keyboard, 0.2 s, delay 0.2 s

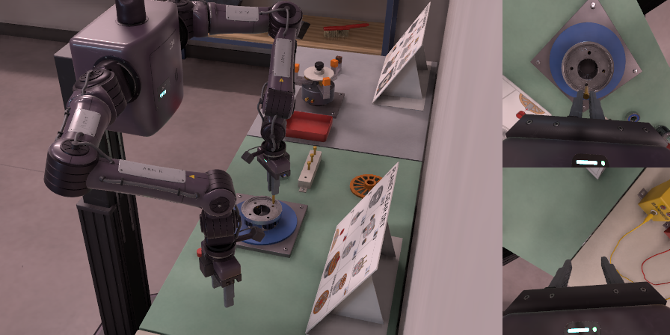R -81 1095 1048, 0 100 0, 45 0 -89, 56. L 46 1165 1519, 0 100 0, -47 0 88, 11. Base. Camera 1289, -1 58 81, 100 2 0

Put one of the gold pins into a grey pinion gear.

L> f9 x5
